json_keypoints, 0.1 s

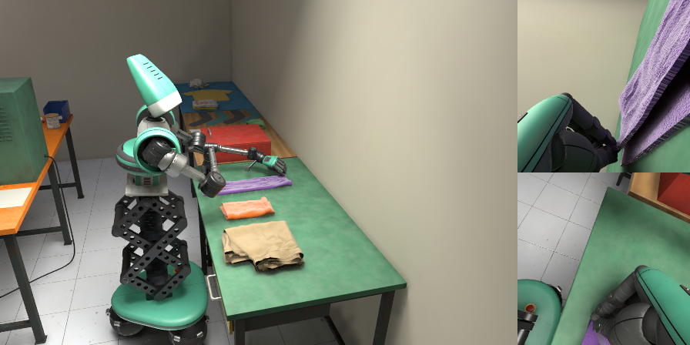R 264 160 831, -24 -30 -93, 16 93 -34, 0, tips 14 43 124, 21 49 125, 2 48 126, -13 47 122, -28 49 110. L 721 157 831, 72 -25 -64, -17 84 -52, 0, tips 16 -38 125, 21 -52 126, 4 -50 125, -13 -47 122, -27 -49 109. Base. Camera 75 -1844 1841, 22 87 -43, 97 -24 1
{"right": {"points": [292.2, 195.2, 941.5, 262.3, 150.3, 833.9, 265.5, 168.8, 827.1], "thumb": [14.1, 42.9, 124.1], "index": [21.1, 49.3, 125.3], "middle": [1.9, 48.3, 125.8], "ring": [-12.7, 46.9, 122.1], "little": [-27.8, 48.9, 109.6]}, "left": {"points": [633.8, 187.6, 907.4, 719.1, 165.4, 825.4, 722.4, 148.7, 835.8], "thumb": [15.8, -38.2, 125.4], "index": [21.3, -52.4, 126.3], "middle": [3.8, -50.2, 124.6], "ring": [-12.6, -46.5, 121.8], "little": [-27.4, -48.8, 109.4]}, "base": [0.0, 0.0, 0.000]}

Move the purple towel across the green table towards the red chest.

{"right": {"points": [292.3, 199.8, 937.3, 262.3, 153.9, 830.1, 265.5, 172.7, 823.0], "thumb": [20.3, 78.2, 104.4], "index": [18.8, 28.6, 115.8], "middle": [5.4, 37.0, 119.3], "ring": [-12.6, 46.6, 122.0], "little": [-27.8, 48.8, 109.6]}, "left": {"points": [634.8, 190.4, 904.5, 720.2, 168.5, 822.5, 723.5, 151.6, 833.0], "thumb": [20.1, -78.4, 103.8], "index": [18.7, -28.5, 115.0], "middle": [4.8, -41.1, 119.6], "ring": [-12.6, -47.2, 121.8], "little": [-27.4, -48.7, 109.4]}, "base": [0.1, -0.1, 0.000]}
